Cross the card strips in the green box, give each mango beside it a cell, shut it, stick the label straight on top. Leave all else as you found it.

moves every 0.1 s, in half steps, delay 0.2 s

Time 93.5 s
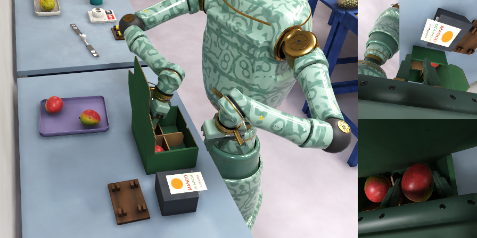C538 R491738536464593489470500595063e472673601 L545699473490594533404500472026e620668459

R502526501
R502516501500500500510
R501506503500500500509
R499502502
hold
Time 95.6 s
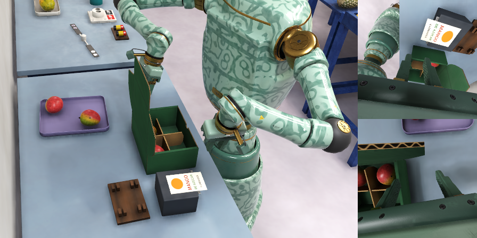C538 R484721567477596485457504590075e463662639 L545699473490594533404500472026e620668459

R384512550495464492500
R374514522495462496500
R368516496495460502500
R367516478493460508500
R367516468493460512500
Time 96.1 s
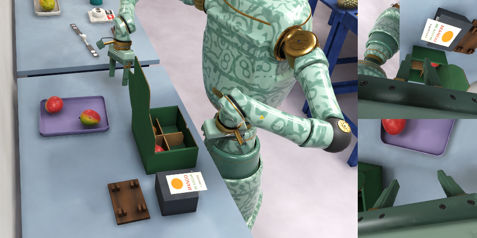C538 R457723585493597477435513575082e471659668 L545699473490594533404500472026e620668459

R368512464492460514503
R372508465493460517500
R377502469495462519500
R391498477495466519500
R411494485495472518500
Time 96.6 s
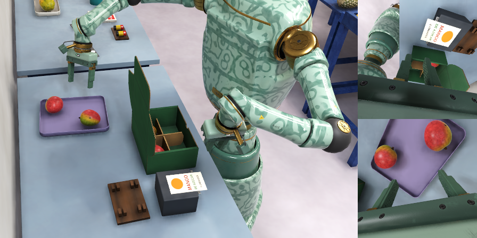C538 R422727578494595468412510546085e466664655 L545699473490594532404500472026e620668459

R450496491498482512500
hold
hold
hold
hold
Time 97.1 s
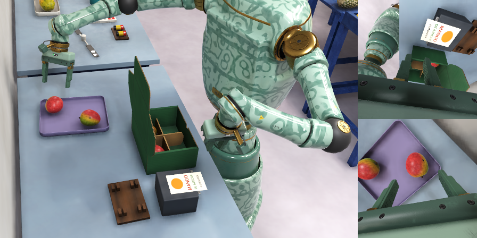C538 R404726576491593463404501527085e464667641 L545699473490594533404500472026e620668459

hold
hold
R503498499
hold
hold
hold
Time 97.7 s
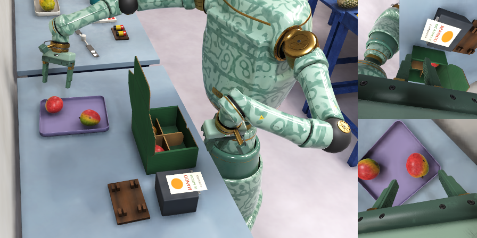C538 R404726575490593464404500527085e464667642 L545699473490594533404500472026e620668459

R496538483500494500496
R490576466500490500500
R491588462500492500500
R493572469499496502497
R497550480501500503497
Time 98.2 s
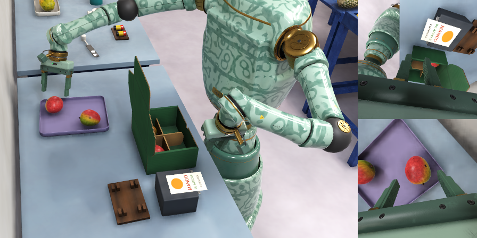C538 R403736571492593463403501523081e465670634 L545699473490594532404500472026e620668459

R498534489502500501497
R498518493
R500508496500500500497
R500502500
R499500502499500502497
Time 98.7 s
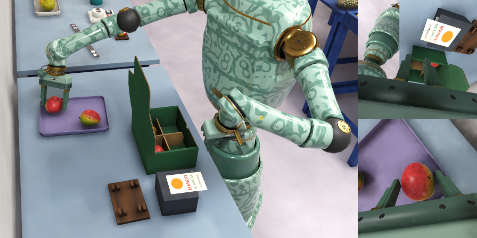C538 R402747566492593463402501522072e467675620 L545699473490594533404500472026e620668459

hold
R500500500500500500497
hold
R502498501500500500497
hold
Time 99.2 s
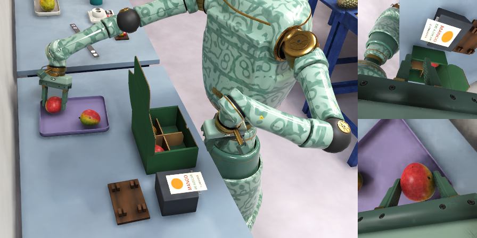C538 R402747566492593463402500522066e467675619 L545699473490594533404500472026e620668459

R500498500500500500497
R500498500500500500497
R500498500500500500497
R500492500500500500497
R502464501500500500497
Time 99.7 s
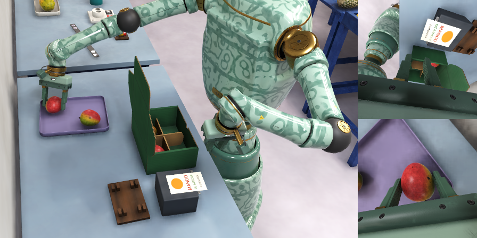C538 R402747566492593463402500522064e467675619 L545699473490594533404500472026e620668459

R501432503500500500497
R501404503500502500497e481454555
R507390503500502500497
R524386505500506500497
R543390510503510499497
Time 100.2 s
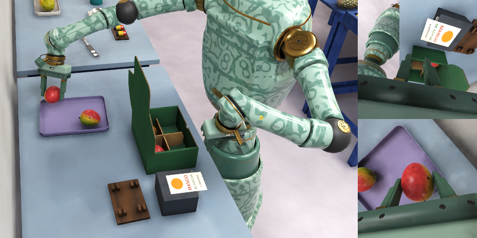C538 R402732566491593464403500523063e465670627 L545699473490594533404500472026e620668459

R567394515505516498497
R584400515505520498497
R595404515503522497497
R600410513503524497497
R605414511503524497497
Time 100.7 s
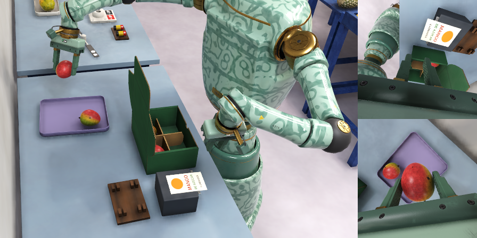C538 R417705569487594468406499535063e463658646 L545699473490594533404500472026e620668459

R611420507503524497497
R615428502503524499497
R618438494504526500497
R623450488503528499497
R626462480503528499497e494442459
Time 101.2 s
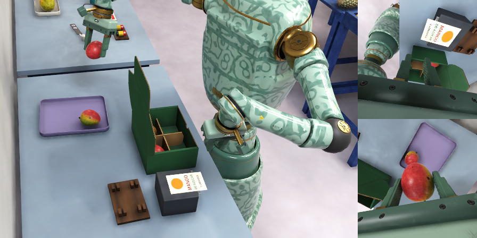C538 R445684570481594473416499555062e465646656 L545699473490594533404500472026e620668459

R626478469500528500497
R625492459500528500500
R621512448500528500497
R613528441500526500500
R605544433497526501497
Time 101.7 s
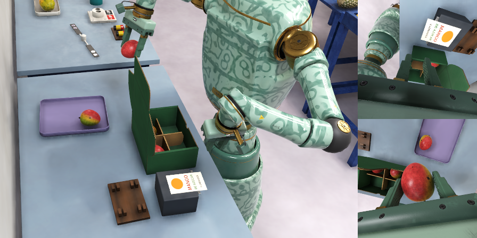C538 R477678563475595480433498574062e463632643 L545699473490594533404500472026e619668459

R598554429497524501497
R587564424497522501497e538506352
R580572421496520500500e543524360
R569578422496518500500e550538376
R561576425496516500500e553546392
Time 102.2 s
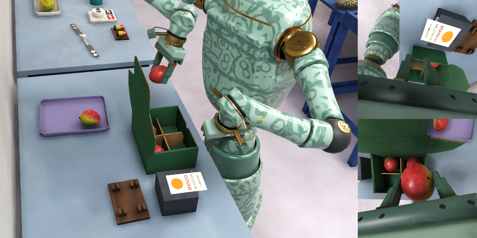C538 R502692544469594486451497587062e469625607 L545699473490594533404500472026e619668459

R552570432496514500500e549552412
R543566439496512500500
R534560445497510501500
R531556448497510501500
R530554450497508501500
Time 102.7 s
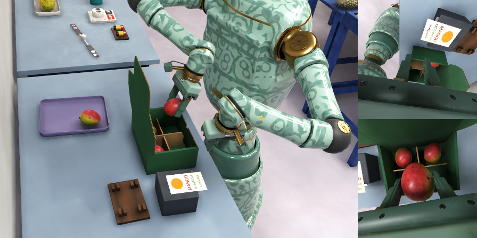C538 R515711526466593488464499593062e481636580 L545699473490594533404500472026e619668459

R529550453496508500500
R518532470
hold
hold
R502500501500500500500
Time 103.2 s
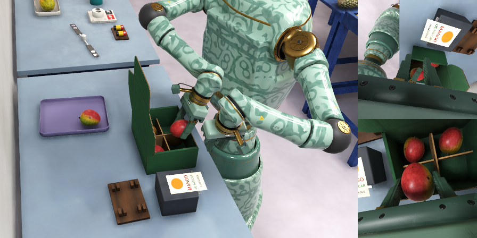C538 R521723516464593489470500595062e492646569 L545699473490594533404500472026e619668459

R502500501500500500497
R502500501500500500497
R500498500500500500497
R500510500500500500497
R502532501500500500497
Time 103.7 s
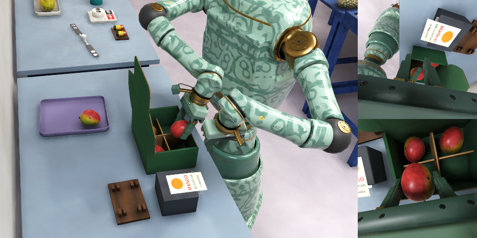C538 R521723516464593488470500595062e492647569 L545699473490594533404500472026e620668459

R501554503500500500497
R500564500500500500497
R502564501
R502558501
R502548501
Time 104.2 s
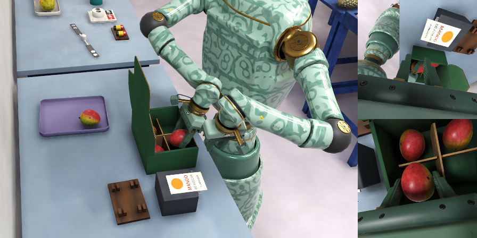C538 R521735516464593489470500595062e493654569 L545699473490594533404500472026e620668459

R499540502
R502530501e504532506
R502520501e502532507
R500512500500500500510e500522506
R499504502500500500509
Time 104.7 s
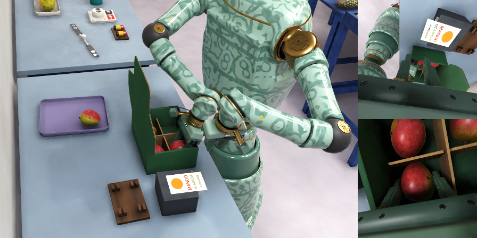C538 R521746516464593489470500595062e495663569 L545699473490594533404500472026e620668459

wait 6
R499498502
hold
hold
hold
R499464502
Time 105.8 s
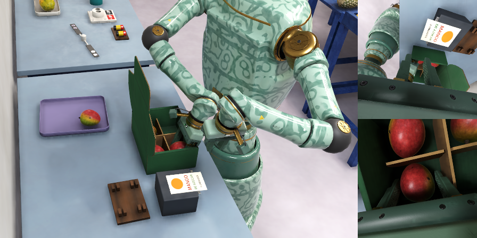C538 R521747516465593489470500595071e495666570 L545699473490594533404500472026e620668459

R499426502
R499404504
R496398511
R483402532498500495500
R468408556495500490503
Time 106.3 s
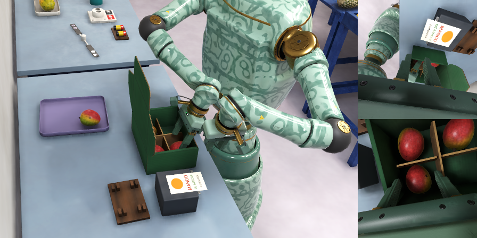C538 R521732517465593488470500595071e492657570 L545699473490594533404500472026e620668459

R454416574497500486500
R449420583497500486500e420448602
R445424586497500486500e425462615
R441426586498500484500
R434430586498502484500
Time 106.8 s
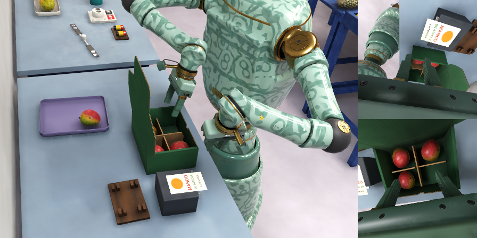C538 R511709533474595484469507595074e476640586 L545699473490594533404500472026e620668459

R431436585498502484504
R426440585499502485500
R419444582500504483500
R412454577501506486500
R403464572503508486504e506514616
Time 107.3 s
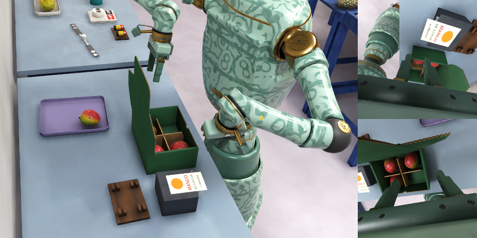C538 R493692555488597481472515595078e463634623 L545699473490594533404500472026e620668459

R396480565504512489500
R387498555505516491500
R386524533510522495500
R389550511513526501500
R404574482513528505500
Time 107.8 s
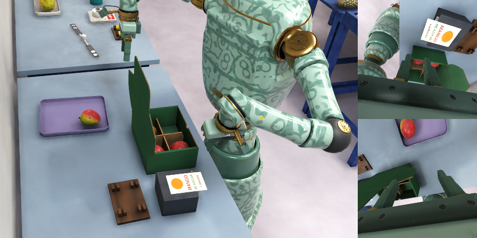C538 R466686571497599484483515597082e464637651 L545699473490594533404500472026e620668459

R423590461512530509500
R446596447511528511500
R462594442508524512500
R475582443506520511500
R484572447505516508500
